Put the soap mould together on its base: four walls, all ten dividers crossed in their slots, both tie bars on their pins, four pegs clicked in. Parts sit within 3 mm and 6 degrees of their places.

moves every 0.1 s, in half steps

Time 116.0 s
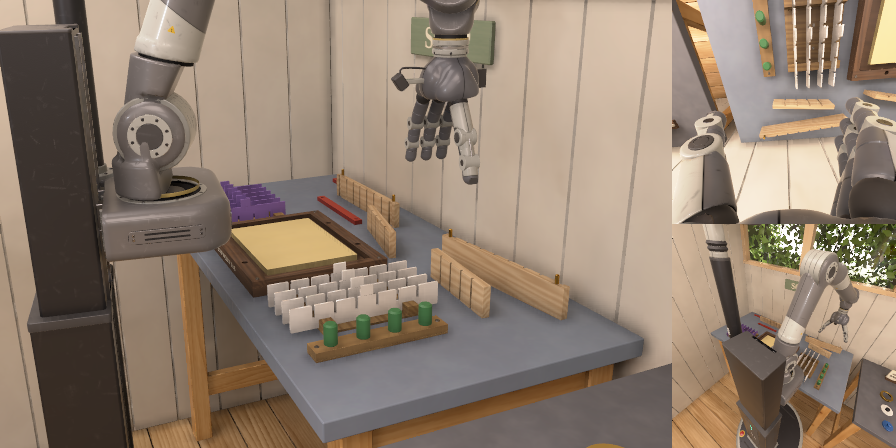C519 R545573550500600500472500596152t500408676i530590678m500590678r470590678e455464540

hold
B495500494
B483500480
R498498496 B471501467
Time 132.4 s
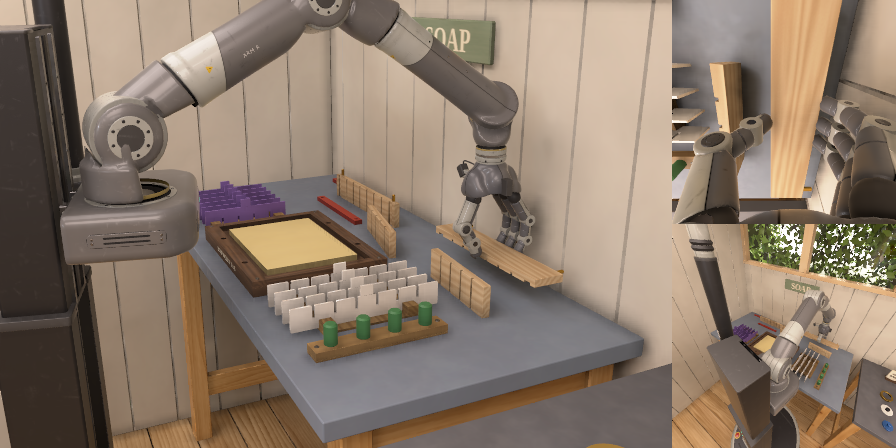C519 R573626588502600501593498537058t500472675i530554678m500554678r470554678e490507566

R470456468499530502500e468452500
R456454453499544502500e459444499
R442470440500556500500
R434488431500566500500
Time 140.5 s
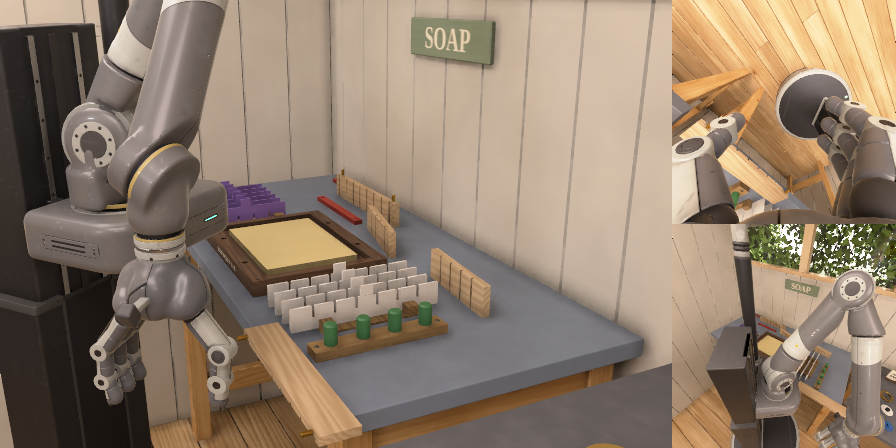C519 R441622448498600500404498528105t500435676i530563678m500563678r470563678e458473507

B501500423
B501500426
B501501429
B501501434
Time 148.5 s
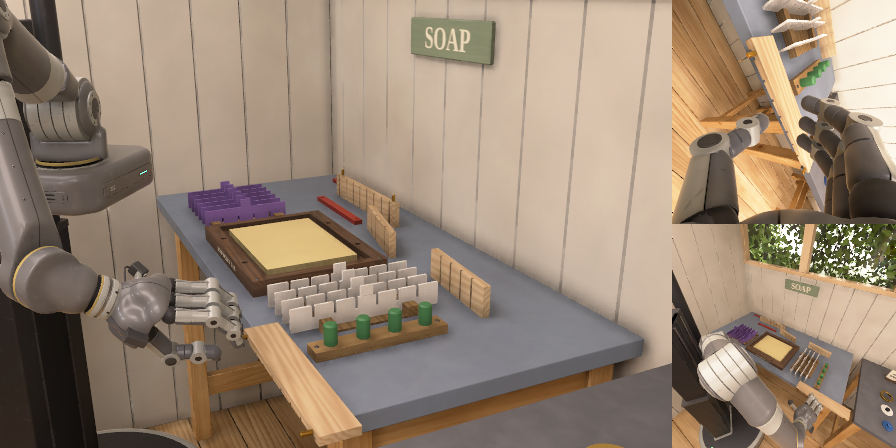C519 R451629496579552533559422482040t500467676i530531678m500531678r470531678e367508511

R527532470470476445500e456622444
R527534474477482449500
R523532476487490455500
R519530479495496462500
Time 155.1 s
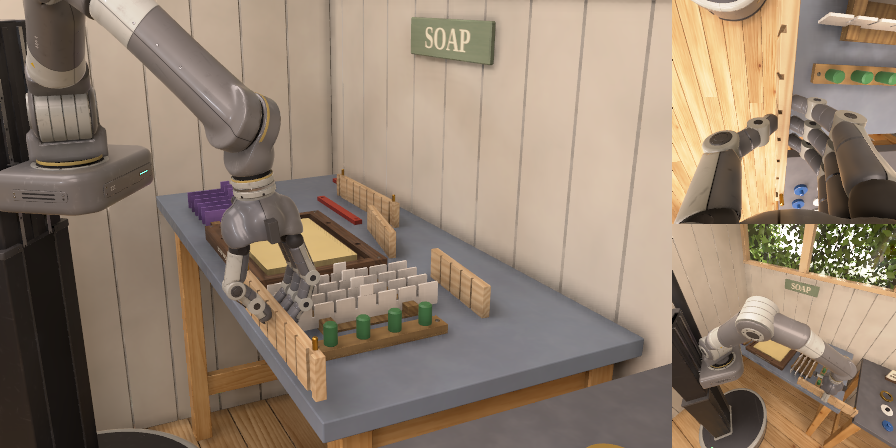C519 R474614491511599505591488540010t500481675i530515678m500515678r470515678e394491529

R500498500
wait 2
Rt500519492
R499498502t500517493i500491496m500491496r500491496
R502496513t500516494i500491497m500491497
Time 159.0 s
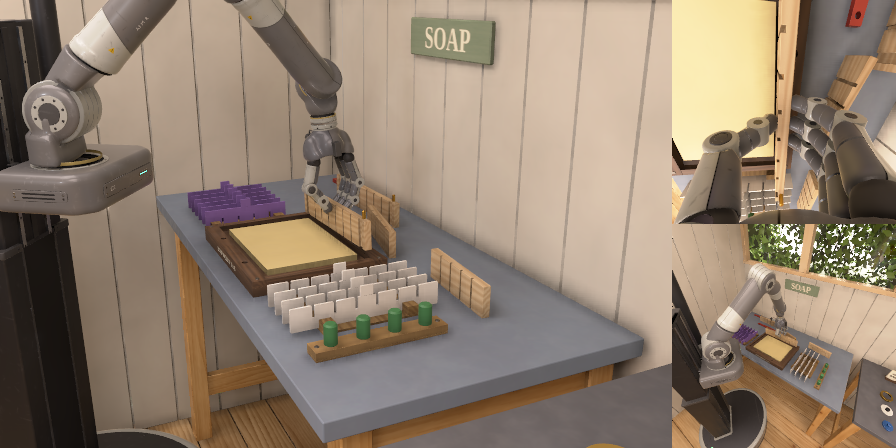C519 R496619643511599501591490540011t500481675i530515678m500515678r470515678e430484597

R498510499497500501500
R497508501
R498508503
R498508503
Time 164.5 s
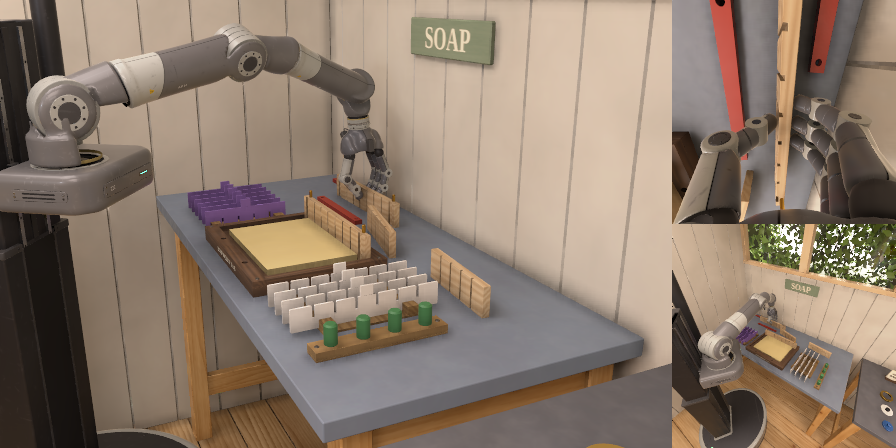C519 R517633718510599504591489541017t500479676i530519678m500519678r470519678e445535647

Rt500506500i500495500m500495500r500495500
Rt500501500i500495500m500495500r500495500
Rt500502499i500499500m500499500r500499500
Rt500508497i500498499m500498499r500497499
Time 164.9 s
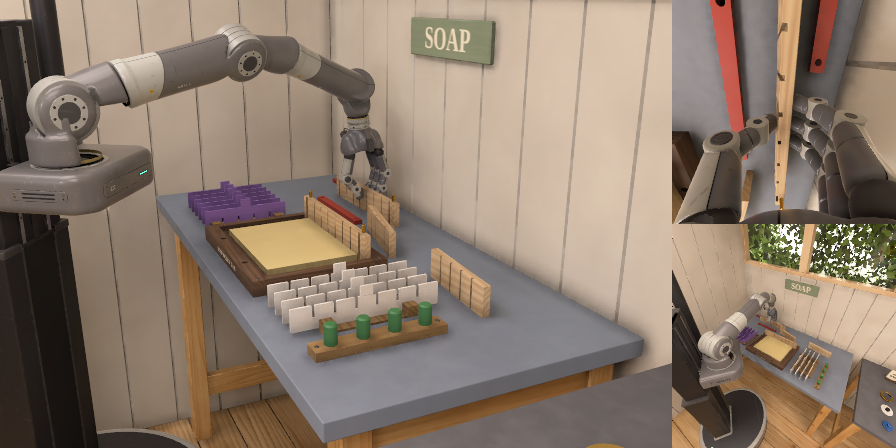C519 R517633718510599504591489541013t500480677i530516679m500516679r470516679e444535647

Rt500514495i500496498m500496498r500495498
Rt500516493i500493497m500493497r500493497
R500492500
R500480500t500515494i500492497m500492497r500492497
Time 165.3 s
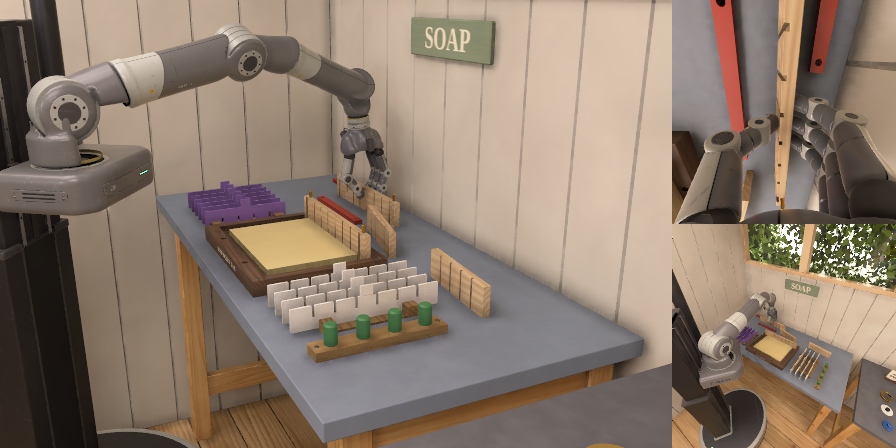C519 R517633718510599504591489541011t500482676i530517678m500517678r470516678e444534647

R496454495501504498500
R489426487501512498500e494438478
R481404473500524500500e489420468
R470398457499538502500
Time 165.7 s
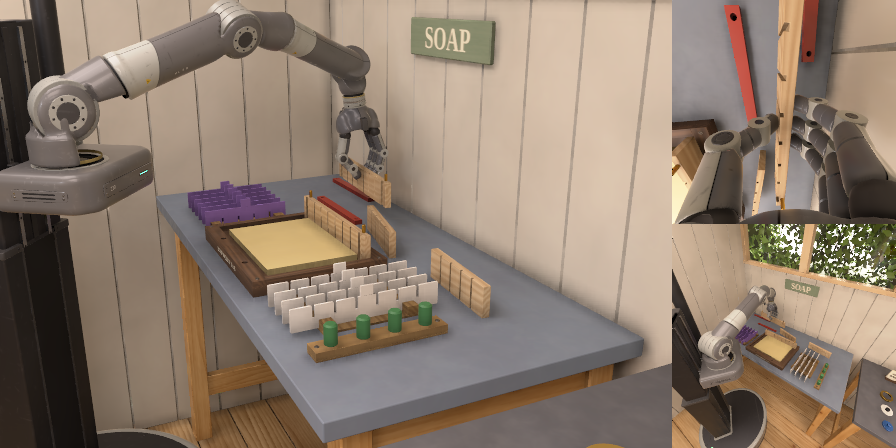C519 R515618715511599504594488532011t500482676i530516678m500516678r470516678e443522642

R458410445499550502500
R448432435499562502500
R443458427499568502500
R444482425499570502500
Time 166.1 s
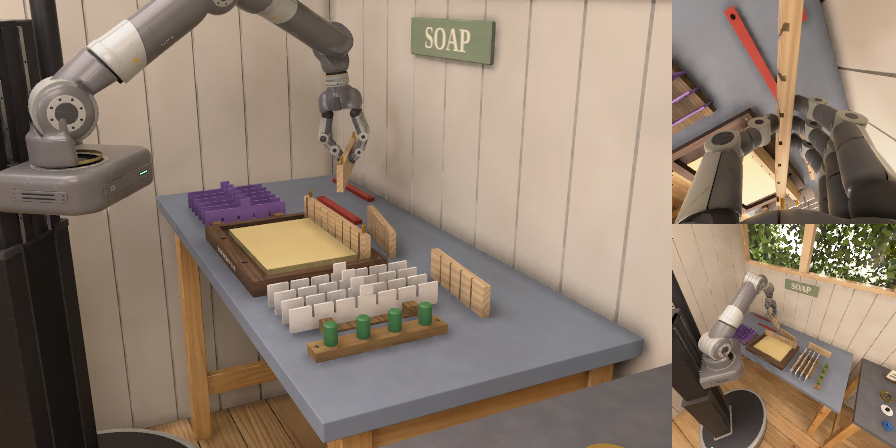C519 R502603699512599498598488481011t500482676i530516678m500516678r470516678e434499633

R444494425498570503500
R444498425498570503500
R444498425498570503500
R444498425498570503500
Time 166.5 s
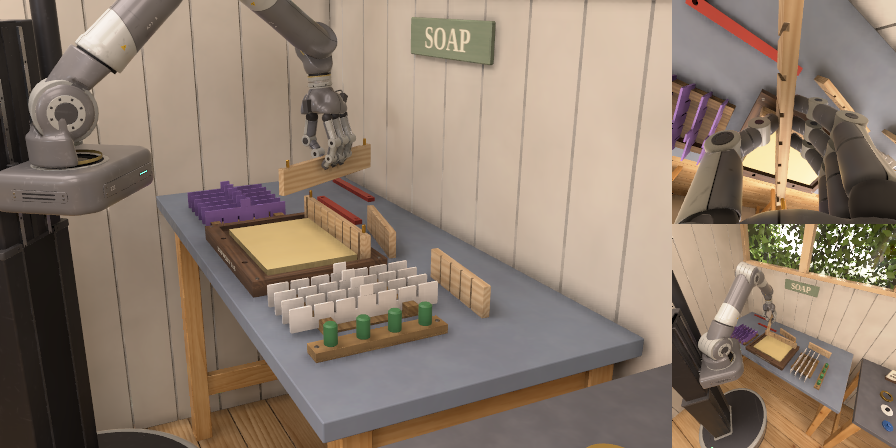C519 R490602683508599493574489434011t500482676i530516678m500516678r470516678e425487627

R445498428499568502500
R445500428499568502500
R446500426498570503500
R446498426498570503500
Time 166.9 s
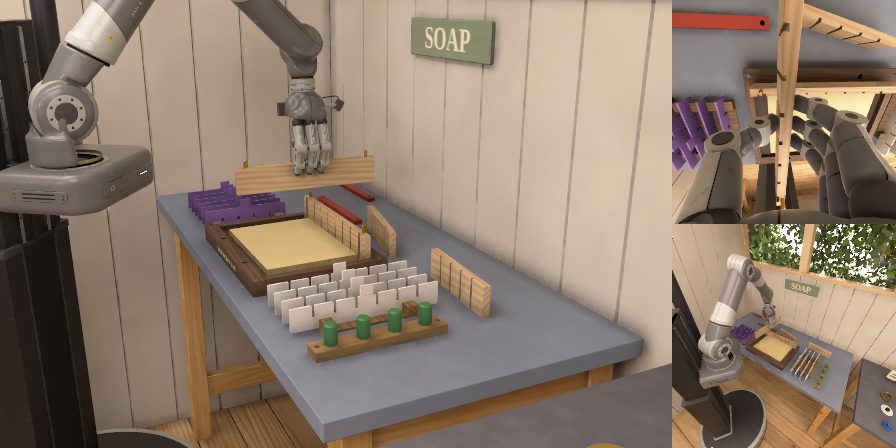C519 R478603666502599490529490405011t500482676i530516678m500516678r470516678e416478622

R446498426499568502500
R444498425499568502500e464470470
R445498424498568503500
R446498426498568503500
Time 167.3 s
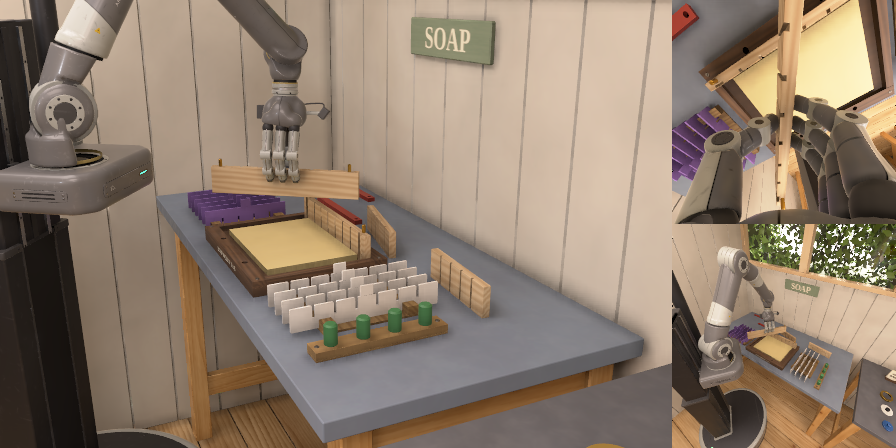C519 R467603652496599490484490402011t500482676i530516678m500516678r470516678e407470616

R446498426499568502500
R444500425499568502500
R446512426501568503500
R448530427501568503500
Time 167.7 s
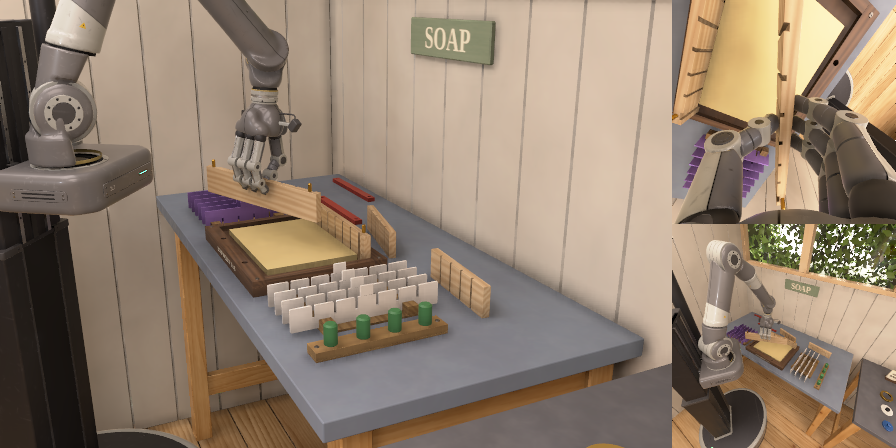C519 R453605633491599495431490428011t500482676i530516678m500516678r470516678e398465609

R452552432499562502500
R459570443499550502500
R471566459500536500500
R482548475500524500500
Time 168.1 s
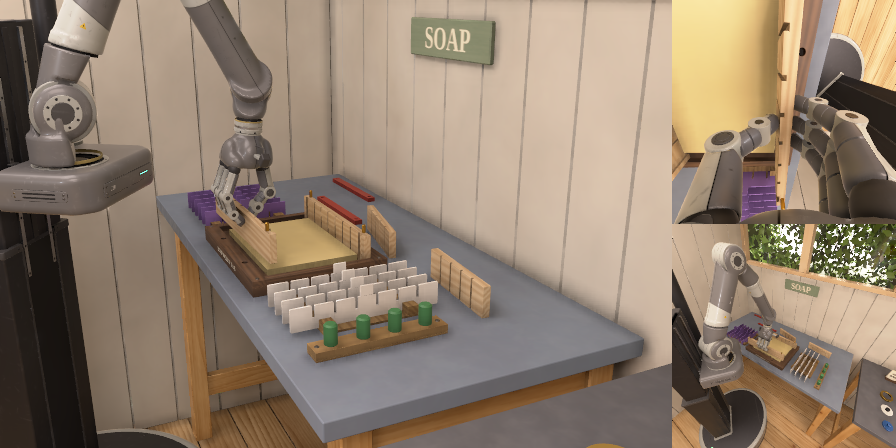C519 R446618623489599499411490455011t500482676i530516678m500516678r470516678e401466608

R489524487500512500500
R496506495
hold
R500498500
hold
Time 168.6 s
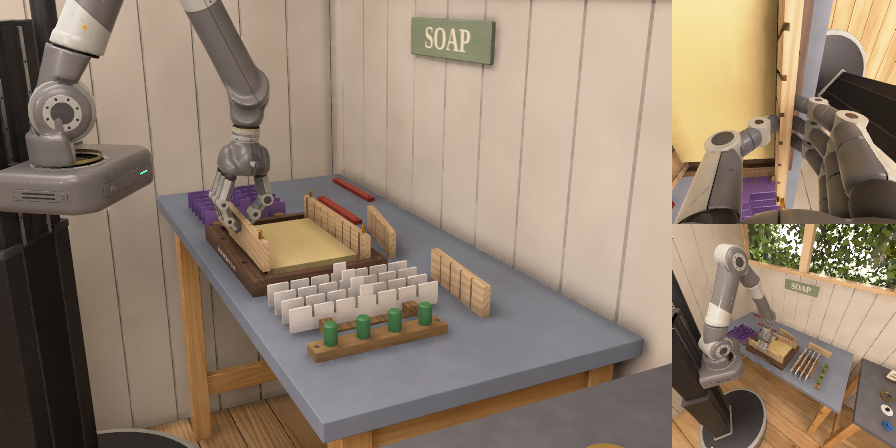C519 R444621621489599499409490460011t500482676i530516678m500516678r470516678e403467608

R500500500499500502500
R502504501496500502500
R503508502
R502510501499500502500
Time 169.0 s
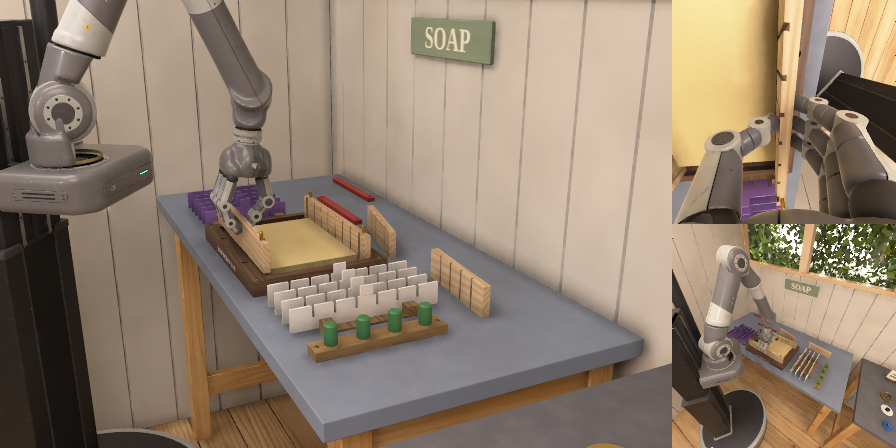C519 R445623622487599498409488460011t500482676i530516678m500516678r470516678e405468610

R501508498
R502508497
R502506497
R501504494
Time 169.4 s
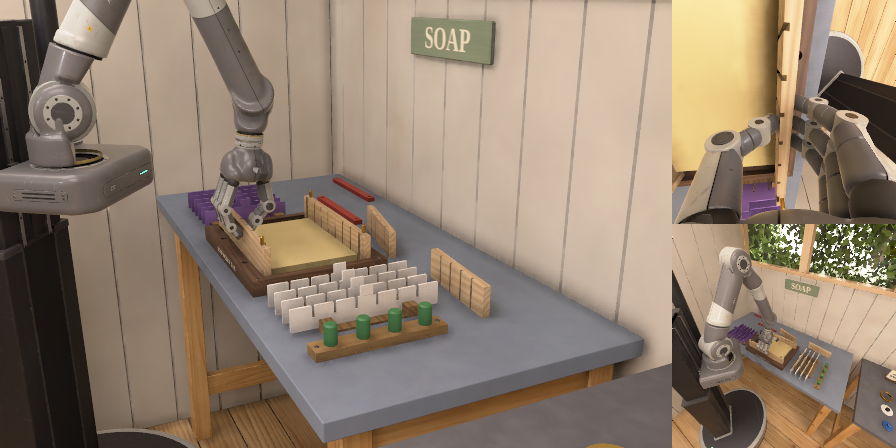C519 R445625621487599498409487460011t500482676i530516678m500516678r470516678e407470610

R500506496
R499508497498500499500
R500510500497500498500
R499510502495500497500e503506523
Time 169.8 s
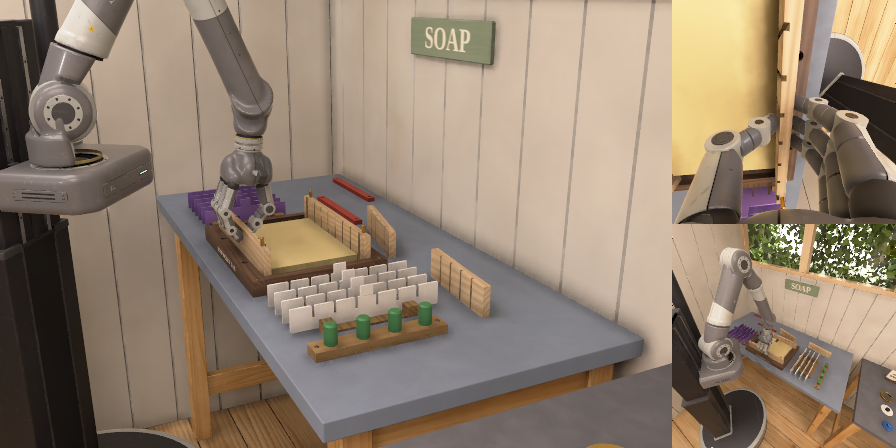C519 R445626621488599496409487460011t500482676i530516678m500516678r470516678e408470611

R499508502e500506523
R499504502e500504516
R498502499e499502509
Re500502504
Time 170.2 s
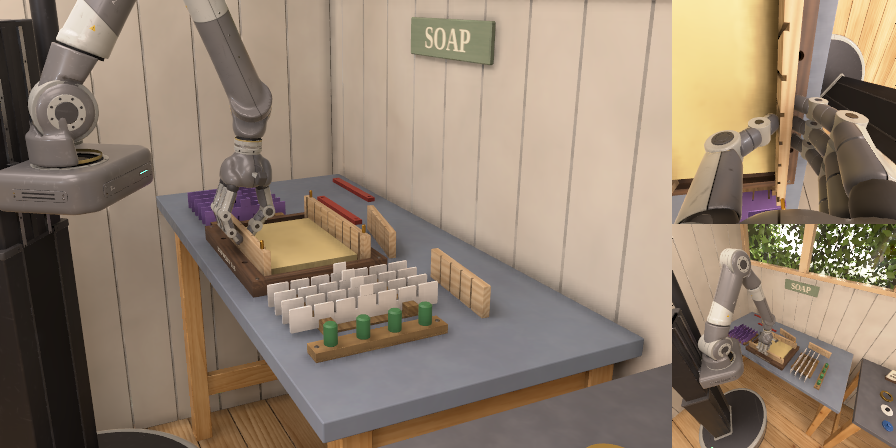C519 R445628621489599495409488461011t500482676i530516678m500516678r470516678e409471615

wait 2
R500500500t500507498i500496499m500496499r500495499
Rt500499500i500499500m500499500r500499500
R500498500t500498500i500501500m500502500r500502500e494502510
R500496500t500497500i500503500m500503500r500503500e490500513
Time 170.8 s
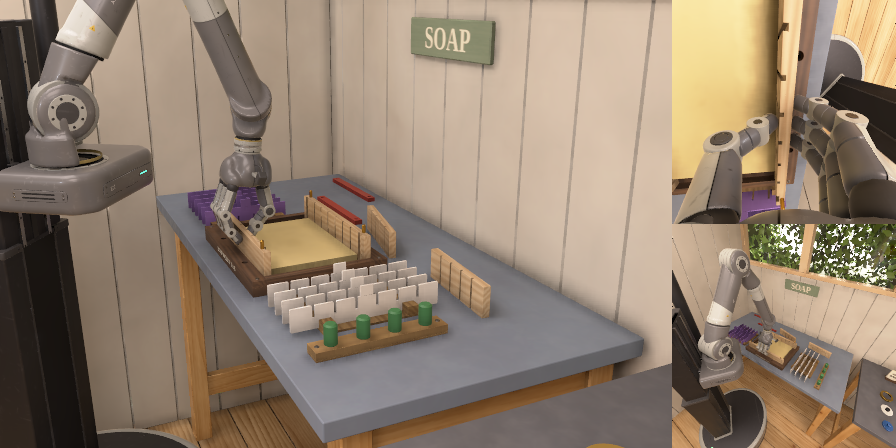C519 R445628621489599495409488461015t500480676i530517678m500518678r470518679e408471616

R500484500t500497500i500504500m500504500r500504500
R503468499500498500500t500493500i500507500m500507500r500507500
R510454494500490500500i500505500m500505500r500505500
R523446488500482500500
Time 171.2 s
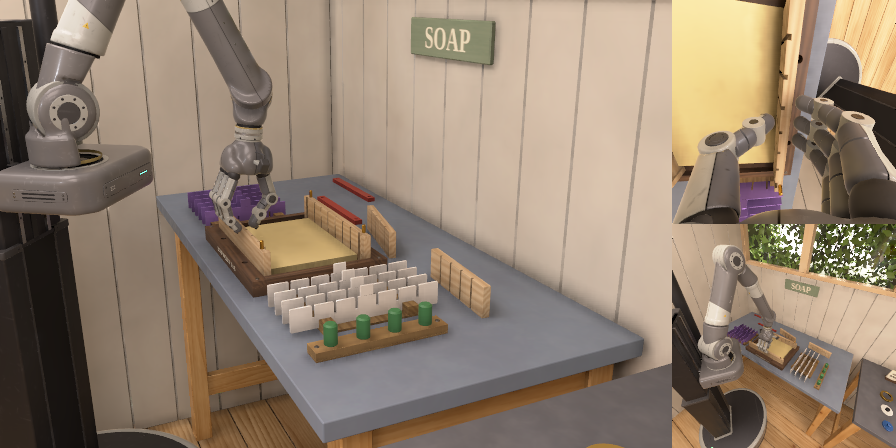C519 R446620620489599495411488456026t500474676i530524678m500524678r470524679e402468614

R544460480499466502500
R563482472499452502500
R579498468500440500500
R587500463500432500500
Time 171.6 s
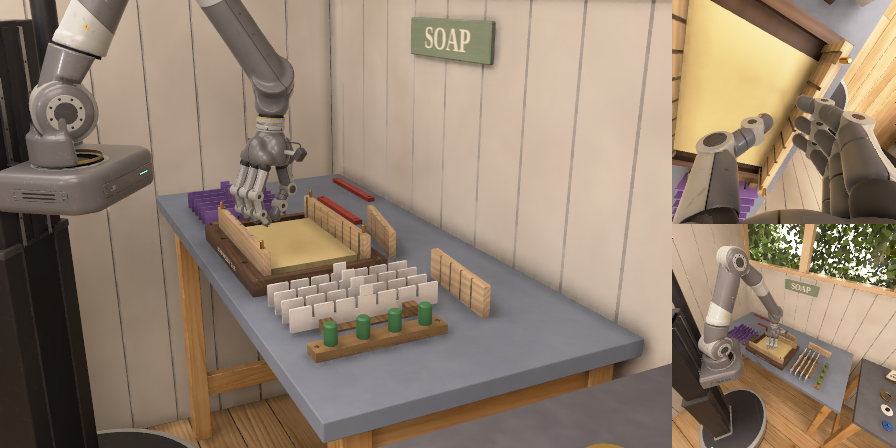C519 R461616614492599491436488425028t500473676i530524678m500524678r470524679e405469612

R589500459500428500500
R589500459501428498500
R592500459499430497500
R589500459499428497500
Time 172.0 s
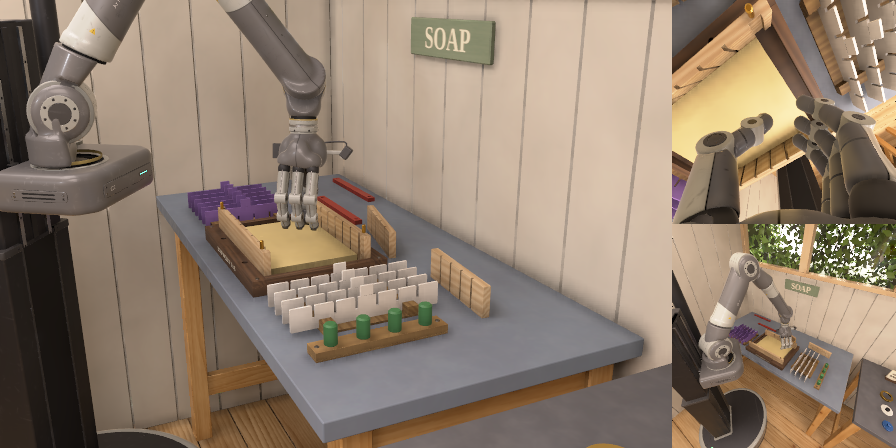C519 R479616606497599488478488403028t500473676i530524678m500524678r470524679e415474608

R589500459501428498500
R590500458501428498500
R592500459501428498500
R589502459501428498500
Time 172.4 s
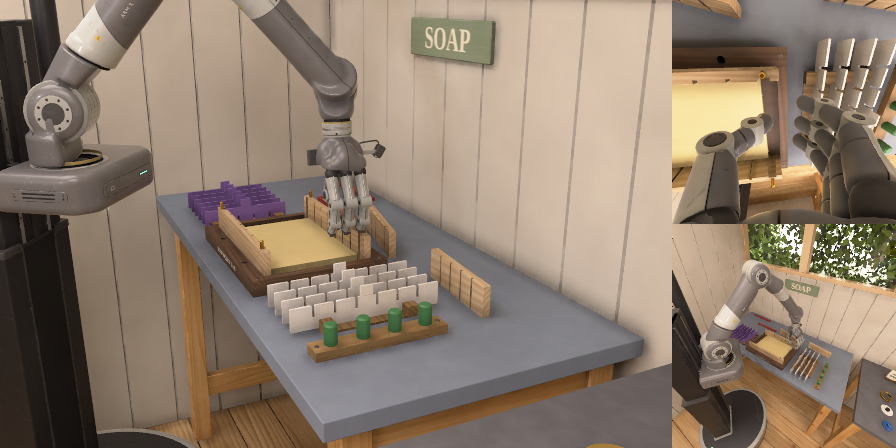C519 R502616596504599489540488409028t500473676i530524678m500524678r470524679e425480600

R589506459501430498500
R590508458501430498500e544542440
R590512458501428498500
R590514458501428498500
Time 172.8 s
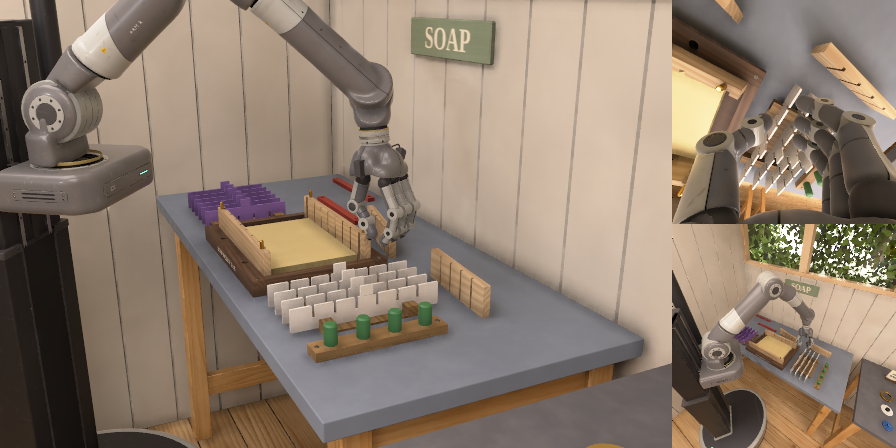C519 R520618588508599493578489438028t500473676i530524678m500524678r470524679e435489587

R591516461501428498500
R591516461501428498500
R589514459501430498500
R586512460501432498500
